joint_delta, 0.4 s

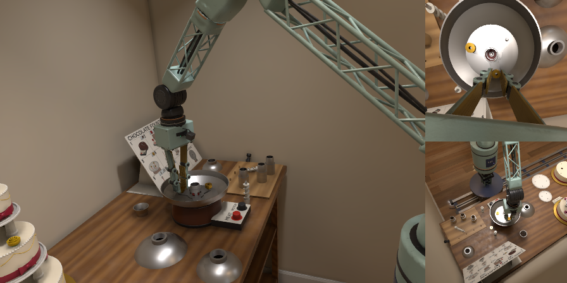R joints 17 46 94 0 40 4, 831 -245 122, 1 0 -100, 36 93 0, 26. Torso joints 103. Camera 286 709 665, 37 -87 -33, -93 -36 -7

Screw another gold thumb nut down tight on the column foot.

R500499502503500761488
